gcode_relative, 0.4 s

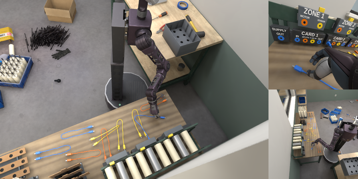R 229 -518 817, 43 -4 -90, -9 -100 0, 22, tips 12 22 104, 20 56 105, 5 56 105, -9 34 55, -18 33 49. Base. Camera -72 -1089 2232, 7 48 -87, 100 0 8

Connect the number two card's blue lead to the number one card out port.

G91 G1 X8.7 Y-0.9 Z-10.0 A-0.1 B0.2 C0.3 S22.1
